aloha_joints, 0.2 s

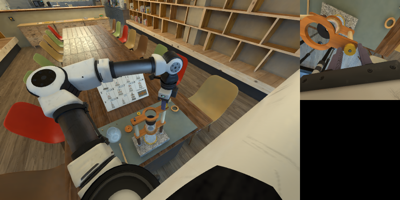R joints -16 109 79 121 68 89 -141, 499 -295 1064, 0 0 -100, 56 -83 0, 39. Torso joints 672. Base. Head -32 46. Camera 238 -43 1465, 59 -37 -72, -53 -85 0
[-0.276, 1.907, 1.371, 2.115, 1.182, 1.560, -2.460, 0.36, 0.672, 0.000, 0.000, 0.000, -0.557, 0.806]

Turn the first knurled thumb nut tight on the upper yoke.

[-0.276, 1.909, 1.371, 2.117, 1.179, 1.559, -2.469, 0.18, 0.672, 0.000, 0.000, 0.000, -0.557, 0.806]
